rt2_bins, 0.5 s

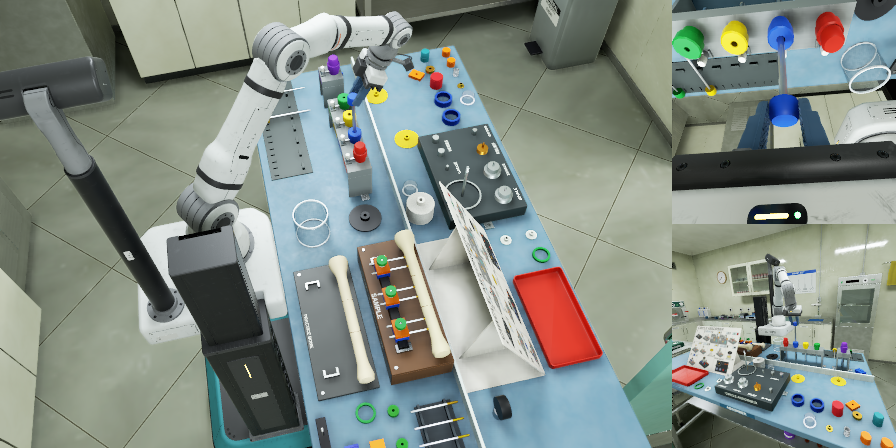R 375 -425 287, 0 47 -88, -100 0 0, 30. Base. Camera -826 -175 1466, 56 -8 -82, -21 -98 -5

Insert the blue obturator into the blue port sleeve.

0 127 127 84 128 128 128 253 128 128 128
